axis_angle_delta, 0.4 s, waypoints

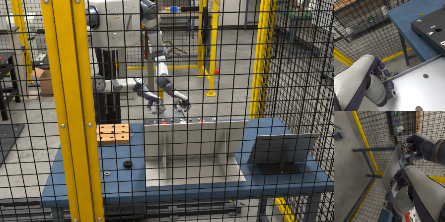R 303 91 3, 57 -35 -75, 53 85 1, 7, tips 17 32 107, 18 63 108, 7 45 70, -10 41 62, -22 40 56. L 376 223 1, 24 -15 -96, -54 -84 0, 6, tips 18 -32 106, 18 -62 108, 7 -43 71, -10 -40 62, -21 -39 56. Base. Camera 1787 -1134 910, -68 60 -42, 66 75 0

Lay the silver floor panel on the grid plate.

right position: 1.0 -0.6 0.2; rotation: 0.50 0.87 0.00 8.4; gripper: 0.6; thumb: 0.0 0.0 0.0; index: 0.0 -0.1 -0.1; middle: 0.0 -0.1 0.3; ring: 0.0 -0.1 0.4; little: 0.0 0.0 0.2
left position: 0.2 0.1 3.2; rotation: -0.20 0.17 -0.96 2.8; thumb: 0.0 0.0 0.0; index: 0.0 0.0 0.0; middle: 0.0 0.0 0.3; ring: 0.0 0.0 0.3; little: 0.0 0.0 0.3
base: 0.0 0.0 0.0
